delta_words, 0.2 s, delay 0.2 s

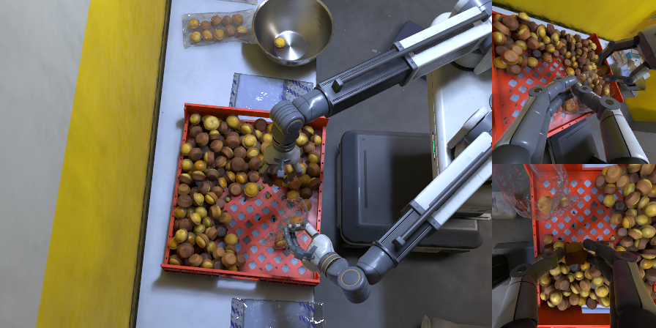R 100 1469 476, -3 95 -32, -100 -1 6, 26, tips 0 -22 145, 12 21 147, -12 21 147. L 128 1445 330, -52 55 65, 39 -52 76, 0, tips 0 3 146, 12 -4 148, -12 -4 148. Camera 1664, 1 94 33, 100 -1 0

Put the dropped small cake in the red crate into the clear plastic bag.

R right 12 up 76 near 24 tipaway 2 ccw 8 tipleft 1 close 2t500501499i500499500m500499500 L right 0t500490495i500510495m500510495
